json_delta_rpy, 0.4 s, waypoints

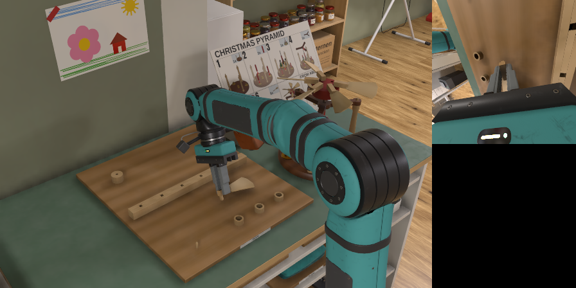R 505 -260 48, -38 25 -89, 87 -21 -44, 12. Camera -6 620 848, 43 -72 -55, -86 -52 0

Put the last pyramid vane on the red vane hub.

{"arm": {"position": {"x": -7.1, "y": -27.0, "z": 158.3}, "rotation": {"roll": -1.2, "pitch": -1.4, "yaw": 0.0}, "grip": 0.00}}
